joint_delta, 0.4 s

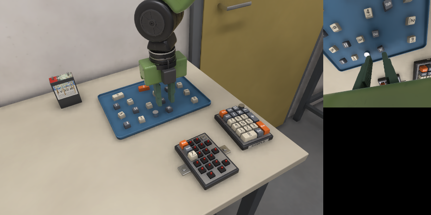R joints 3 35 108 0 38 48, 805 -45 43, -1 0 -100, -79 -62 0, 26. Torso joints 551. Base. Camera 655 434 452, 24 -72 -65, -96 -28 -5

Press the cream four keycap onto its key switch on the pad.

R547538430498528475500 B500500500
